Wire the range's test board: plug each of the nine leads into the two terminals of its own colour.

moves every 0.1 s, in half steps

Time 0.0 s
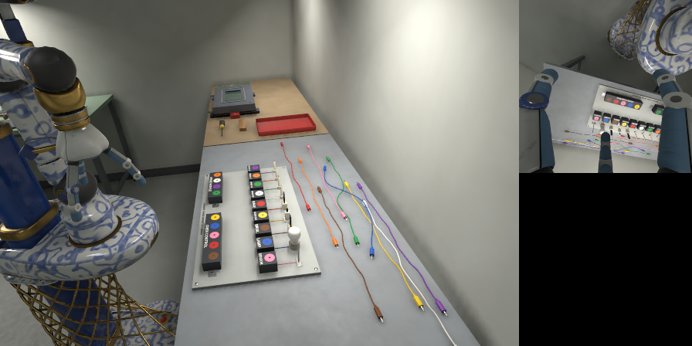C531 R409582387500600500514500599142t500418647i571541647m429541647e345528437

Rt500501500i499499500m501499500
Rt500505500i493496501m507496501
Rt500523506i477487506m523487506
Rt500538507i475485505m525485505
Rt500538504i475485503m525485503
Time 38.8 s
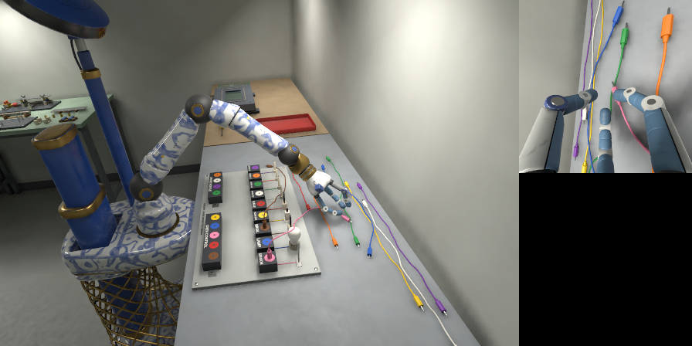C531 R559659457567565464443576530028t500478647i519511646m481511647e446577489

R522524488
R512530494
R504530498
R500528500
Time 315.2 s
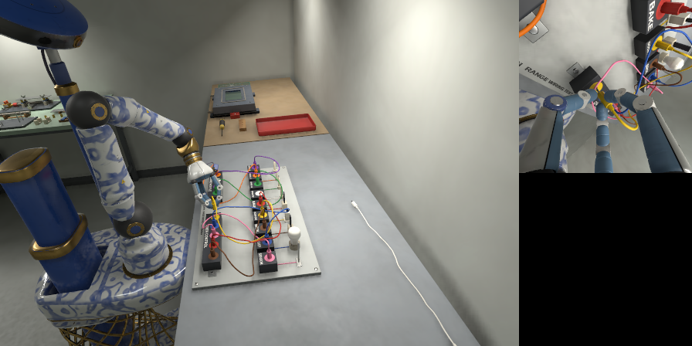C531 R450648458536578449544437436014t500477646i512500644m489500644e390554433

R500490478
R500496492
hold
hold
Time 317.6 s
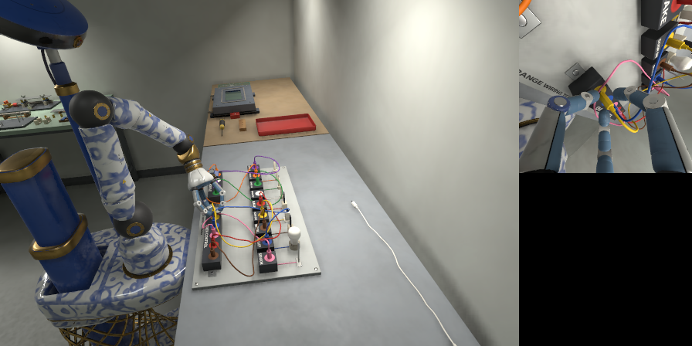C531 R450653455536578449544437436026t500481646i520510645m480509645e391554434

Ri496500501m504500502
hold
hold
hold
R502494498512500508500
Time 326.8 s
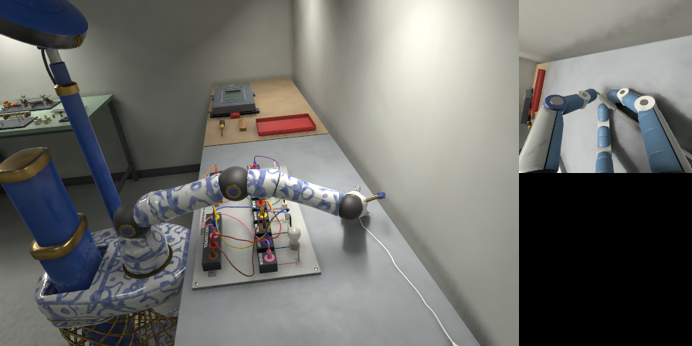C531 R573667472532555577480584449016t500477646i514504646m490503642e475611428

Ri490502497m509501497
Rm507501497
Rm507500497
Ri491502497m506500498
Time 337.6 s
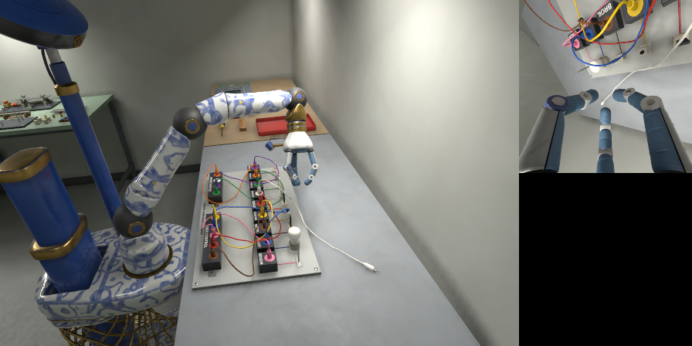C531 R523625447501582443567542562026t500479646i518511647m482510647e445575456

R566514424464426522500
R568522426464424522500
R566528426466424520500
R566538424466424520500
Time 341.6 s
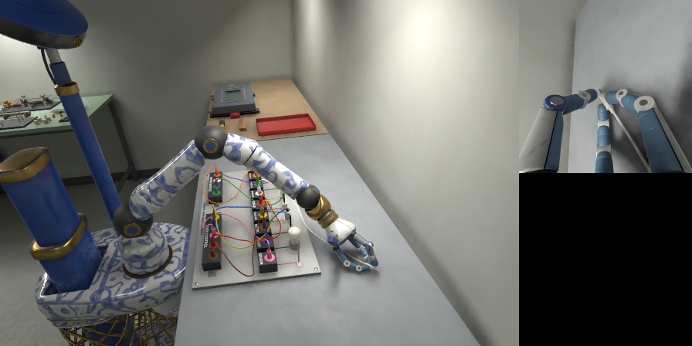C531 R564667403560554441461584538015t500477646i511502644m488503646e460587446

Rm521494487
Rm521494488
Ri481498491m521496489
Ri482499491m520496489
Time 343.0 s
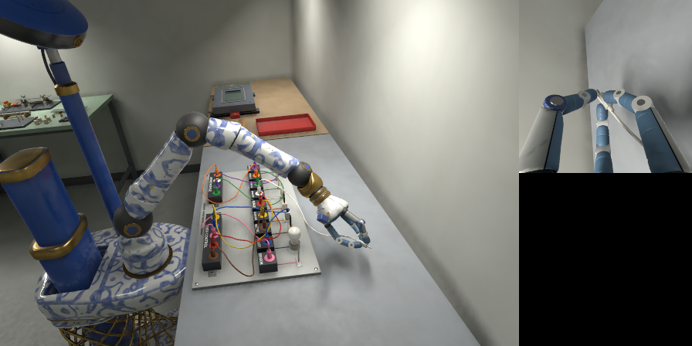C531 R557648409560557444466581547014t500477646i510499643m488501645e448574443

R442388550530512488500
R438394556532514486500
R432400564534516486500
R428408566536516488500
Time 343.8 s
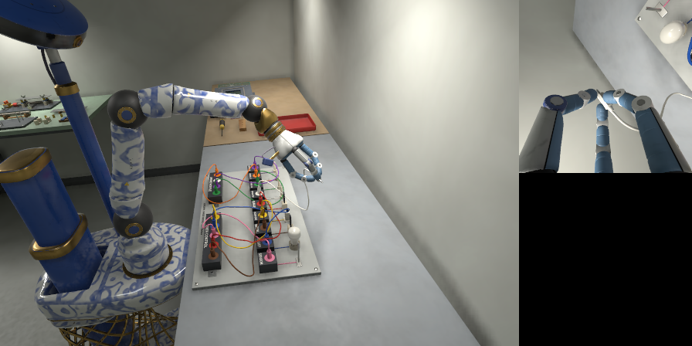C531 R530611434562568462492554584014t500477646i510499643m488501645e411555436

R412440582544520490500
R410444584544522492500
R408448584546522494500
R410450584546522496500
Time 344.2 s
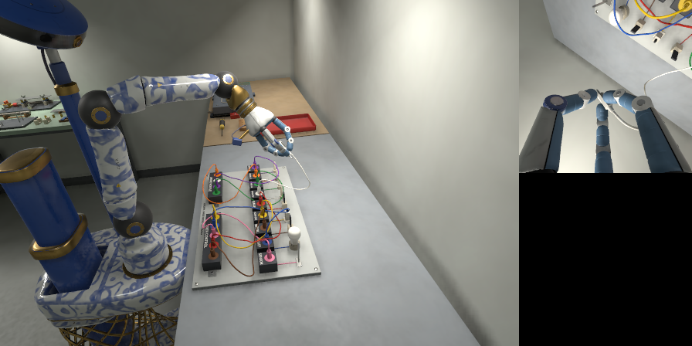C531 R509597454563574477510521597014t500477646i510499643m488501645e396554431

R410452586546522498500
R410452586546522500500
R408454586546524500500
R406456586546524502500
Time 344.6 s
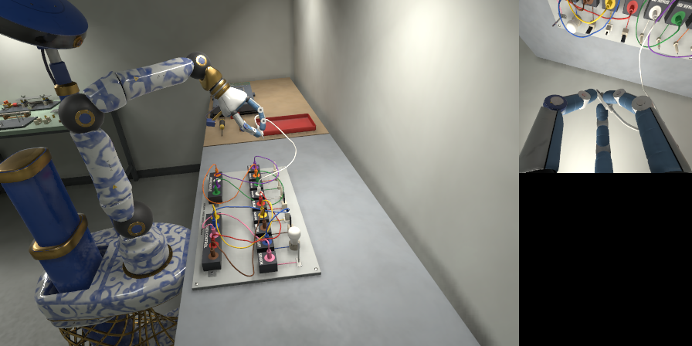C531 R489587472562578492526489596014t500477646i510499643m488501645e387554427

R406458588544524504500
R408460588542524506500
R408464590542526506500
R406472590540526506500
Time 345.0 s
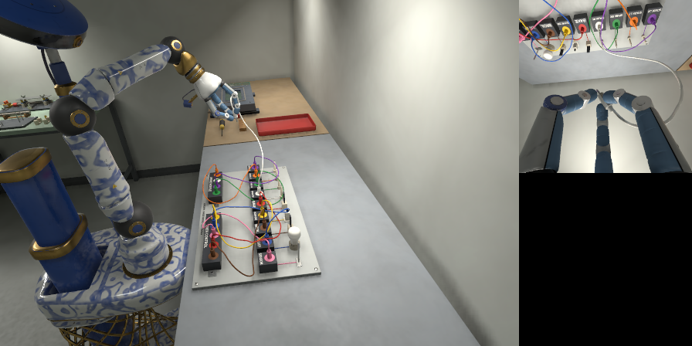C531 R470579490560580505543463582014t500477646i510499643m488501645e383555426

R404488590538526508500
R406510588536524510500
R420546576534524510500e498502498
R438578558530524508500
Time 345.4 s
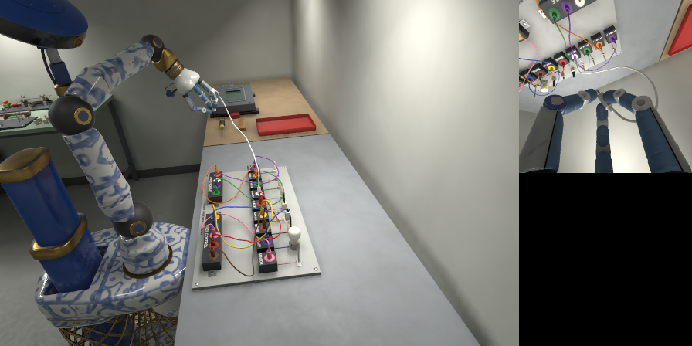C531 R450581507557581515558447562014t500477646i510499643m488501645e382555427

R460608534528524508500
R476626516526524508500
R488634504524524508500
R494636500520522508500
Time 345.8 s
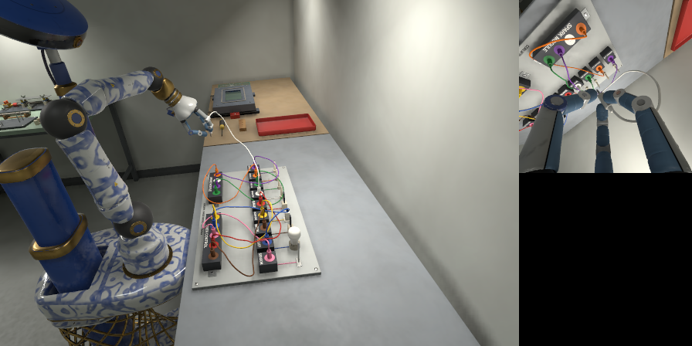C531 R444606513557580519570441540014t500477646i510499643m488501645e378556425

R496636498516516506500
R496634498510510504500
R498624498
R498608500
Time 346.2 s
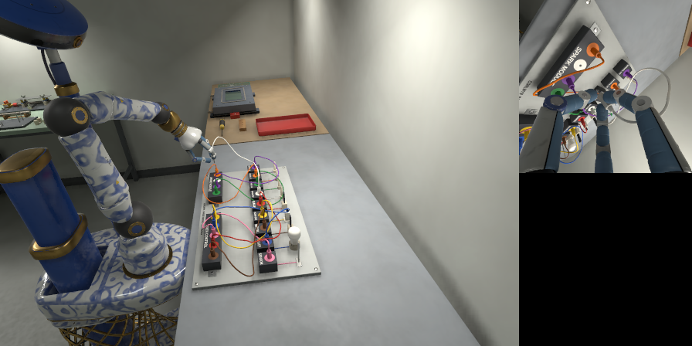C531 R444633512557580520574440529014t500477646i510499643m488501645e379555429

R498584500
R498560498
R498532500
hold
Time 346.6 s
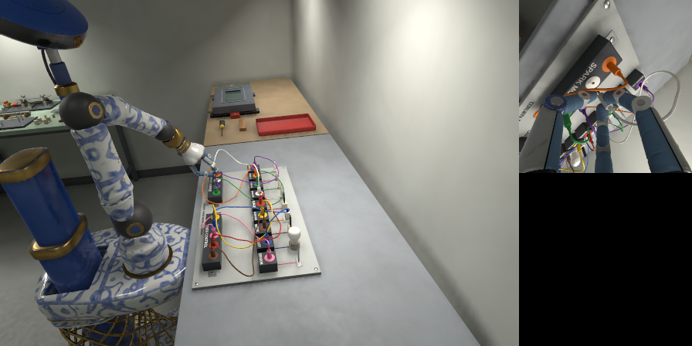C531 R444646512557580520574440529014t500477646i510499643m488501645e385554434

R500500500
hold
hold
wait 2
R502498500
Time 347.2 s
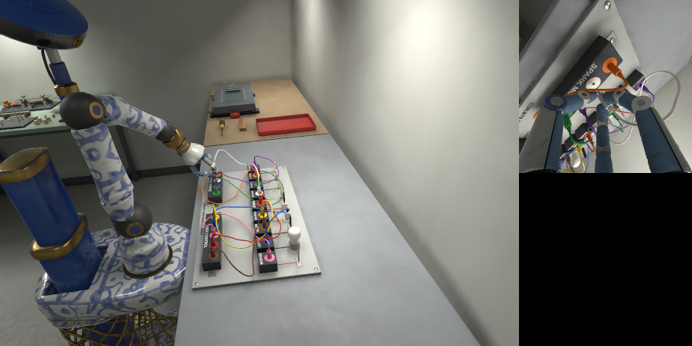C531 R444647513556580521575440529014t500477646i510499643m488501645e385554434

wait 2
R500500500
hold
R500504500502500500500
R498510500502502500500
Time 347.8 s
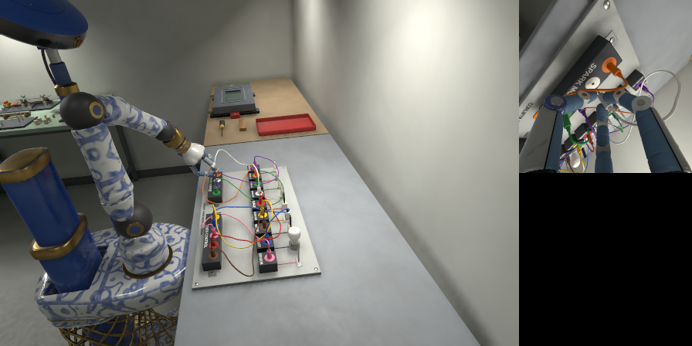C531 R444647513556580521575440529014t500477646i510499643m488501645e385554434

R496514502502502500500
R498516502
R500514500
R500514498
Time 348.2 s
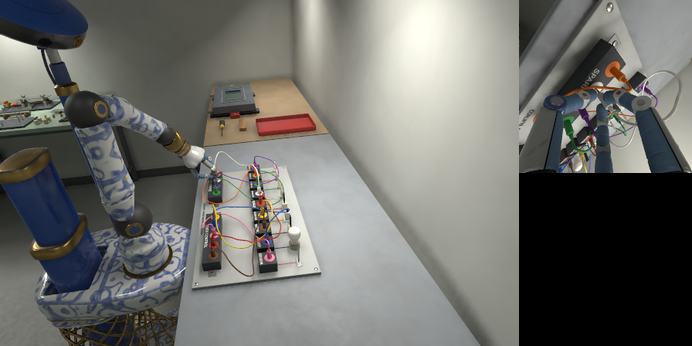C531 R444650513557580521575440528014t500477646i510499643m488501645e388554435

R500512498
R500512500
R500510500
R502510500
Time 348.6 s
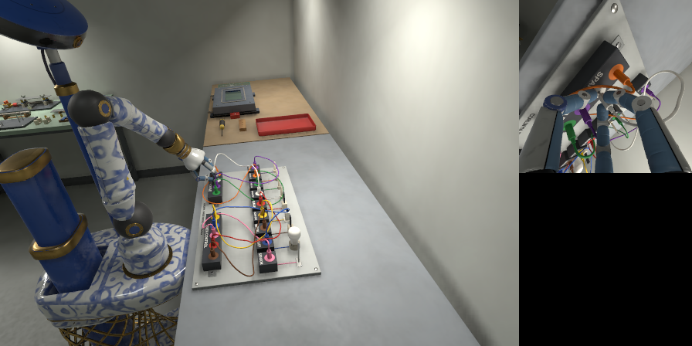C531 R443652513557580521575439527014t500477646i510499643m488501645e389554436

R502508500
hold
R500504500
hold
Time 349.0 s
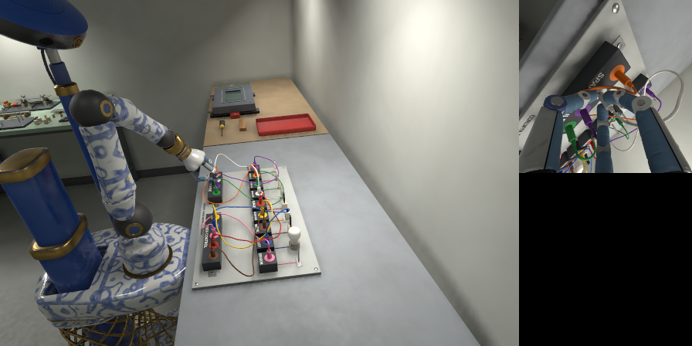C531 R443653513557579521575439527014t500478646i510499643m488502645e390554436

Rt500499501
Rt500505501i510506499m490506499
Rt500508501
Rt500509500i510506498m490506498
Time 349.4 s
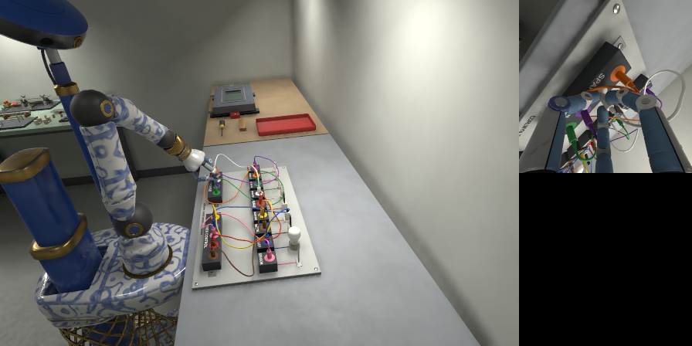C531 R443653513557580521575439527015t500481647i513501642m485504644e391554437

Rt500503500i509506501m493505501
Rt500496499i503504503m499502502
Rt500491499i499502504m502500503
Rt500493500i497501503m504499502
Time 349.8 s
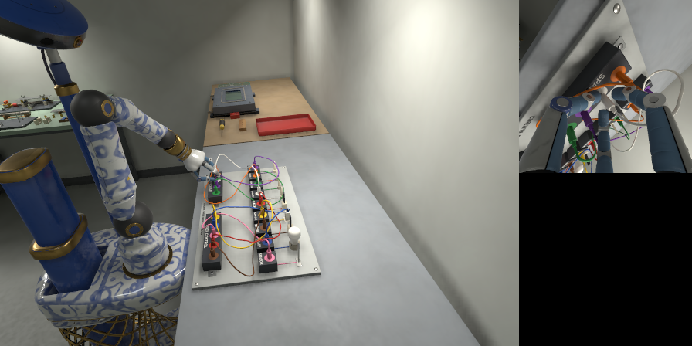C531 R443653513557580521575439528026t500482646i520507644m479509645e391554437

Rt500498500i497502502m504500501
Rt500500501
Rt500501502
Rt500501502
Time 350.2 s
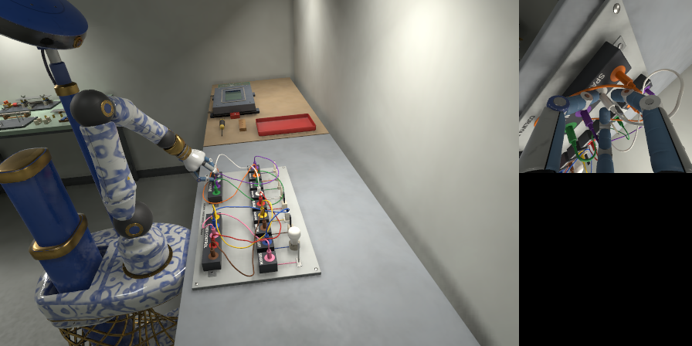C531 R443653513557580521575439528023t500481646i517508646m482509646e391554437

hold
hold
R504494500494500512500t500497500
R508488500490502528500t500496499
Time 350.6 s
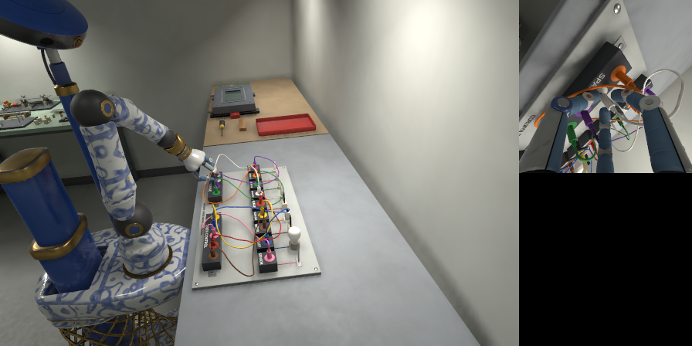C531 R444653513554582520576442529022t500482648i517508646m482509646e391554437

R510482502484502542500
R510478504482500552500t500500499m501500500
R510478506480498556500i500501501
R510482506482500552500t500502500
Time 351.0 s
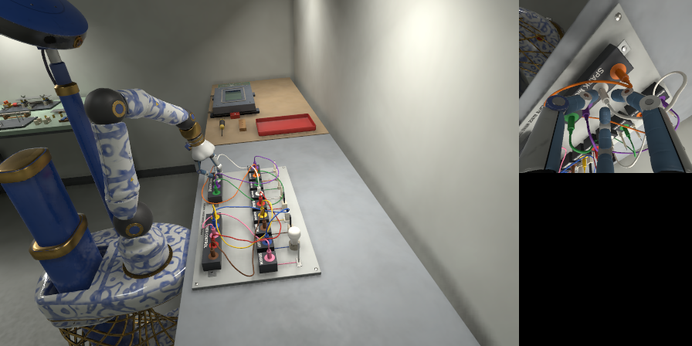C531 R444650513528596510590470533024t500479647i517508646m483509646e400555439

R510488504486500542500
R508492502490500530500
R504496500494500516500i499500500m500501501
hold
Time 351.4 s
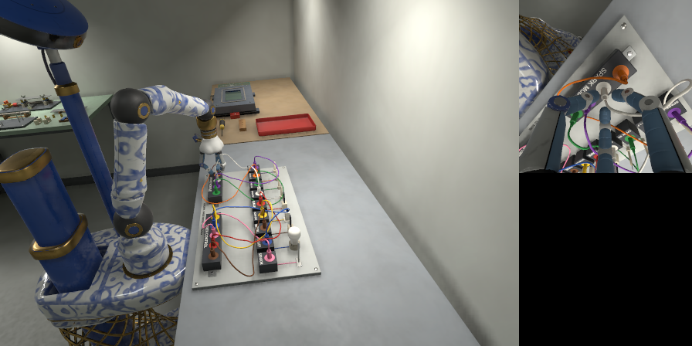C531 R445647513501600501594499535023t500481647i517509647m483509646e412557443

hold
hold
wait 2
R498500498t500503500i497499500m503498500
R498502498t500505500i495498500m505497500
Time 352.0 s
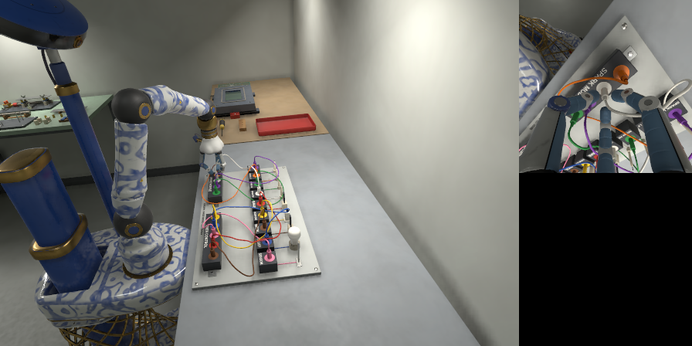C531 R445647513500600501594500535022t500481647i516509647m483510647e412557443

R498502498t500505500m505497500
Rt500505500i495497500m505497500
Rt500505500i495497500m505497500
R500502500t500505500i495497500m506497499
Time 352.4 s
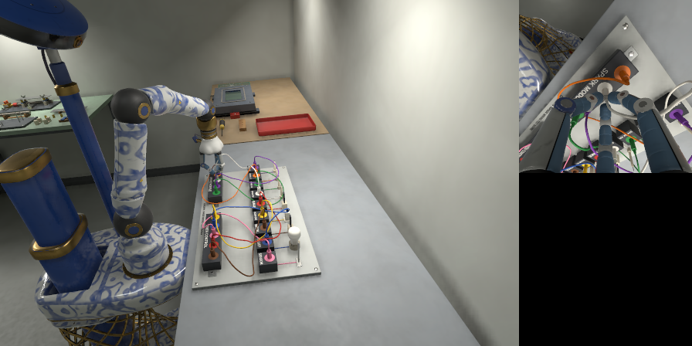C531 R445648513500600501594500535008t500488647i510506647m490506647e412557443

R500510500t500505500i495497499m506497499
R500518498t500503500i499499499m503498499
R500524498t500514492i481489487m519489487
R500528500t500517490i477486484m522487484
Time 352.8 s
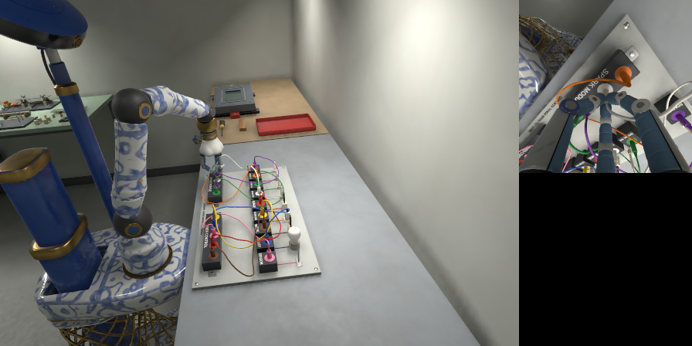C531 R445650513500600501594500535002t500492647i508505647m493505647e413557443

Rt500513493i482490489m517490489
R500520500t500508496i488493494m511494494
Rt500505497i491495496m508496496
hold
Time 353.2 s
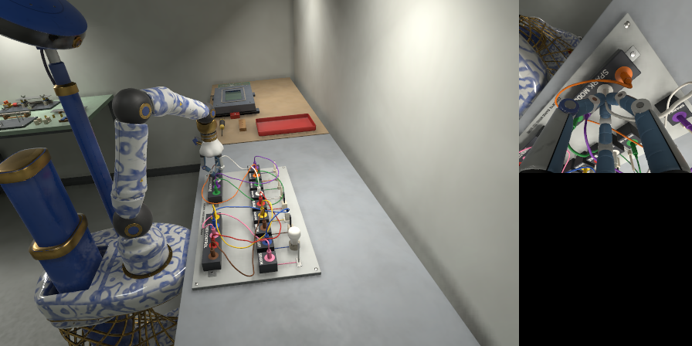C531 R445650513501600501594499535002t500491646i508504646m493504646e413557444

hold
hold
R500508500t500506498i492496497m507496497
R500498500t500495500i502501499m498502500
R500496500t500476502i520512502m480512502
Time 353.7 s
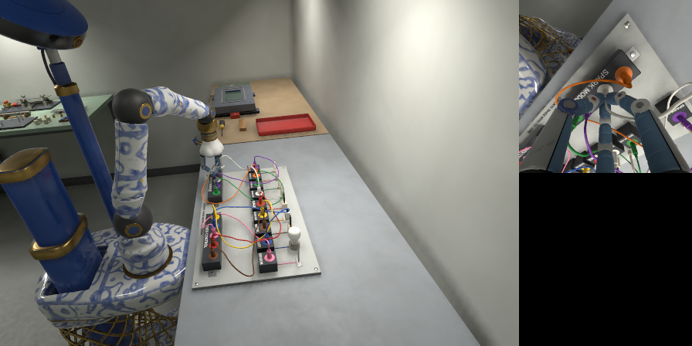C531 R445650513500600501594500535002t500491647i508504647m492504646e413557443

R500492500t500465500i532519500m468519500
R500472500t500469499i529517500m470517500
R500448502
R500420500
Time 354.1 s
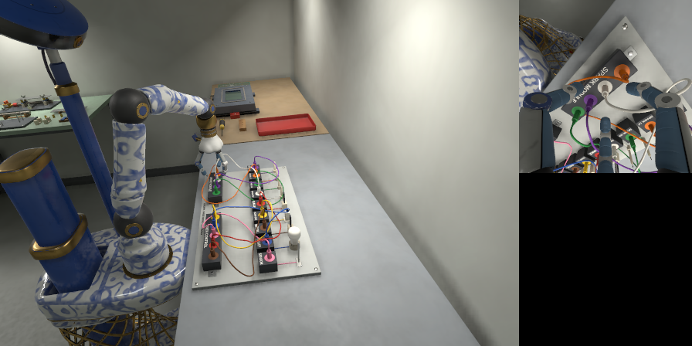C531 R445644513500600501594500535075t500454647i539522647m461522647e411556442

R502398500t500498500
R502386500
R500382502
R500390502
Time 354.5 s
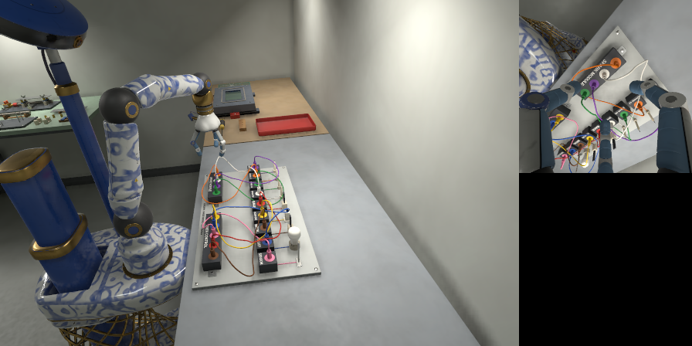C531 R445621513500600501594499535080t500452646i541524647m458524647e406555440

R500402500
R500424500
R498446500
R500472500
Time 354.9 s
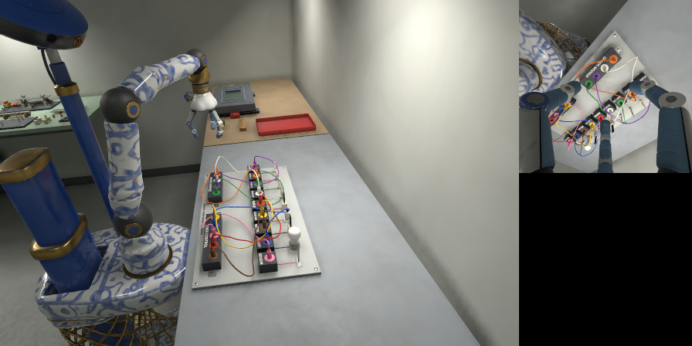C531 R445606513500600501594500535080t500452646i542524647m458524647e407555441

R500490500
hold
hold
hold
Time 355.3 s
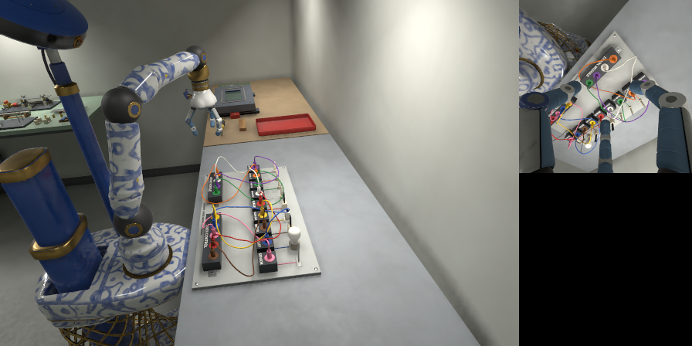C531 R445604513500600501594500535080t500452646i542524647m458524647e407556441

hold
hold
hold
hold
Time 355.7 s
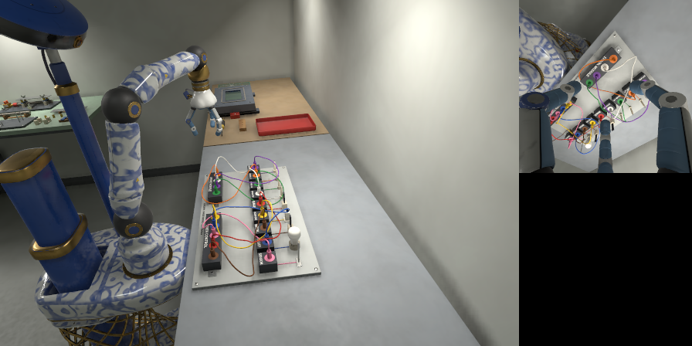C531 R445604513500600501594500535080t500452646i542524647m458524647e407556441

hold
hold
hold
hold
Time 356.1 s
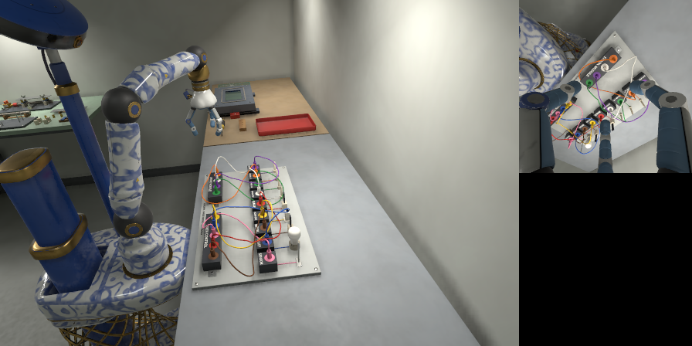C531 R445604513500600501594500535080t500452646i542524647m458524647e407556441

done
